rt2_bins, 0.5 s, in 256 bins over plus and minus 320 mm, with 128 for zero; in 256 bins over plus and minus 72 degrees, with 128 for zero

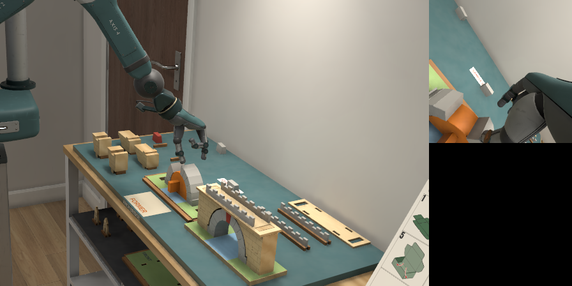R 164 591 138, 26 7 -96, -16 99 3, 31, tips 16 15 124, 15 78 126, 6 43 74. Base. Camera 1546 25 732, -86 39 -35, 39 92 7

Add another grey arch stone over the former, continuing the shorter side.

0 122 169 124 125 134 126 186 128 128 128 128 128 128 128 128 128 128 128 128
